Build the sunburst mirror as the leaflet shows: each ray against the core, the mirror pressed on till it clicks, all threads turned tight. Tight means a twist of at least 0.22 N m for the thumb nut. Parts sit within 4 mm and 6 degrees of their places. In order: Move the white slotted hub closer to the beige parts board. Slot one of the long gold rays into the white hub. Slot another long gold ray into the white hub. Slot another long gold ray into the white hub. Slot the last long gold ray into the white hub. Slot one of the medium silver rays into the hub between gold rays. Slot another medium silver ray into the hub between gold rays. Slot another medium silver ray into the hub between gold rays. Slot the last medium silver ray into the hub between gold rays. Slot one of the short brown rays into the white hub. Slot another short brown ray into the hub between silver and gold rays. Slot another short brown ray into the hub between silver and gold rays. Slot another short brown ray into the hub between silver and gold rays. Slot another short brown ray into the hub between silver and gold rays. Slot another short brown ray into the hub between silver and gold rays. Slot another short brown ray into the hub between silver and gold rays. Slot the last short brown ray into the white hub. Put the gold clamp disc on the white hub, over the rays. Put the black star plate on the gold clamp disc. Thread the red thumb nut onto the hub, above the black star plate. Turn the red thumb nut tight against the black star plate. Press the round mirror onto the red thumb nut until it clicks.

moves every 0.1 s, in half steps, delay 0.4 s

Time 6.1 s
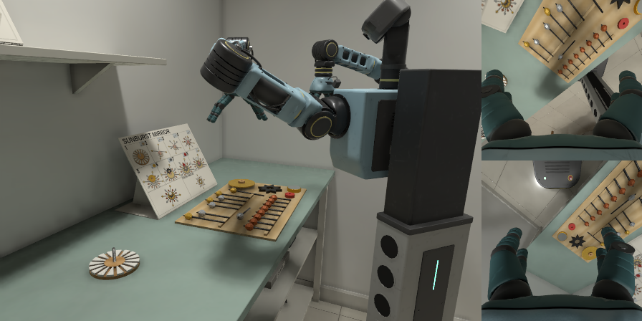C514 R569536547500600500407500464112t519434631i519566631m481566631r481434631e638500573 L495538518501600500593500536112t519583621i519415620m481415620r481585620e490499443

L384602370
L383610368
L381616365
L381620365
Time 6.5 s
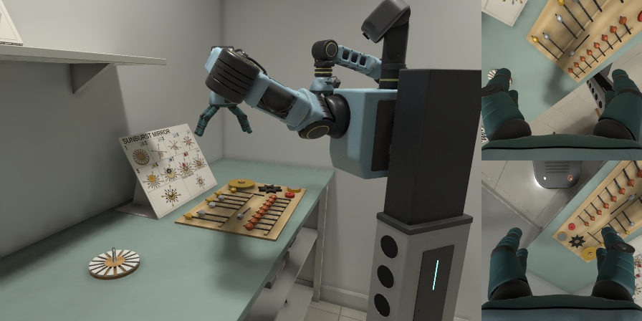C514 R568536547500600500407500464112t519434631i519566631m481566631r481434631e638500573 L483547505501600500593499536112t519577624i519422624m481422624r481578624e496503431

L381620363
L381618363
L381614363
L381606365e465544514
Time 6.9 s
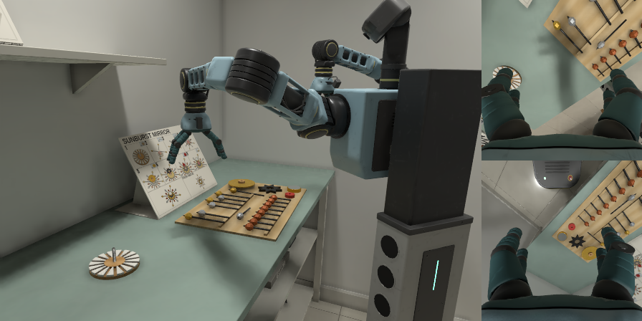C514 R569536547500600500407500464112t519434631i519566631m481566631r481434631e638500573 L464564486502600501593498536112t519576625i519424625m481424625r481576625e505504421

L383598368e455554522
L389584375e452558530
L401572388
L425552412
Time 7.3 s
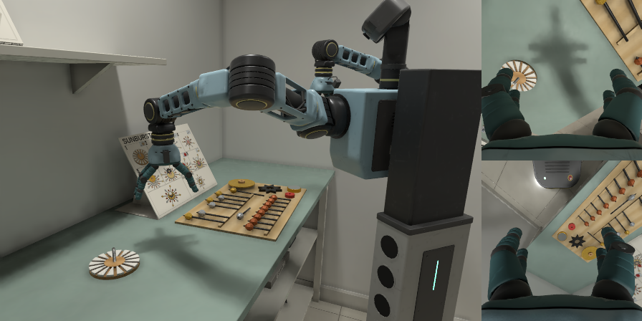C514 R569536547500600500407500464112t519434631i519566631m481566631r481434631e638500573 L445583465502600501593498536112t519576625i519424625m481424625r481576625e503508421

L447536437
L470518464
hold
L498500491499500504500
